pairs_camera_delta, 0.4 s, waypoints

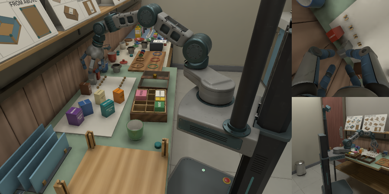R -330 -172 1193, -37 75 55, 6 61 -79, 48, tips 0 -34 157, 34 0 158, 0 34 157, -34 0 158. Base. Camera 600, -2 -84 -54

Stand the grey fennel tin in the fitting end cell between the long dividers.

position x=-2 y=+25 z=+15 rotation rx=-0.7 ry=+2.5 rz=-5.4 grip=+1 thumb thumb_x=+0 thumb_y=+0 thumb_z=+0 index index_x=+1 index_y=+0 index_z=+0 middle middle_x=+0 middle_y=+0 middle_z=+0 ring ring_x=+0 ring_y=+0 ring_z=+0 | base forward=+0 left=+0 turn_left=+0.0
